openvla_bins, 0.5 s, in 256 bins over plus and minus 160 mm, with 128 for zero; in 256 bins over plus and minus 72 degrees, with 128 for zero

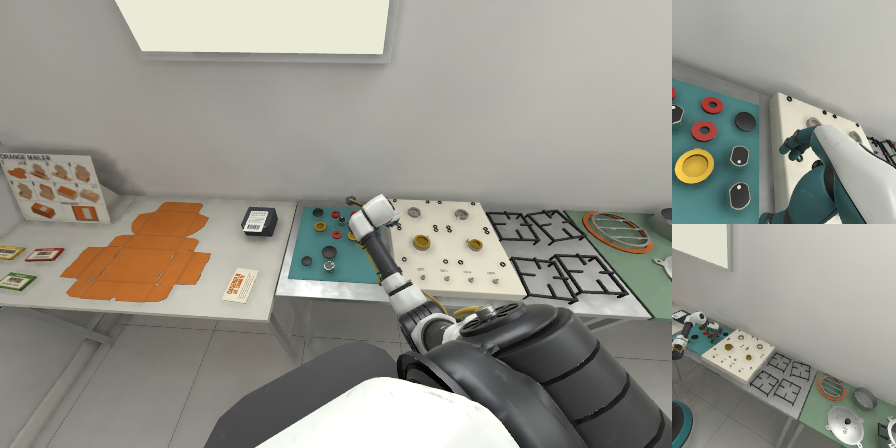R 164 16 833, 1 65 76, 52 -65 56, 73, tips 15 3 124, 24 91 126, 6 91 126, -10 40 66, -21 39 59. Base. Head -26 49. Camera 760, 0 -66 -75

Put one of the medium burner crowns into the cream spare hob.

50 119 139 127 83 76 195 128 128 128 128 128 128 128 128 128 128 128 128 128 128 128 128 128 128 128 128
